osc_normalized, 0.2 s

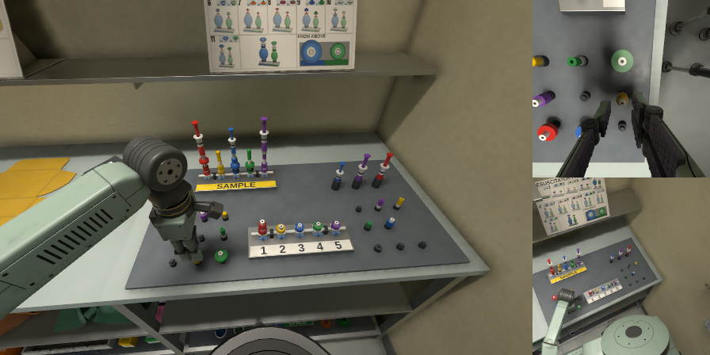R 498 180 80, 0 0 -100, -99 -10 0, 28. Base. Camera 239 3 535, 74 3 -67, 4 -100 0

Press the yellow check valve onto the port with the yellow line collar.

[-0.004, 0.003, -0.017, 0.000, 0.000, 0.000, 0.54, 0.000, 0.000, 0.000]
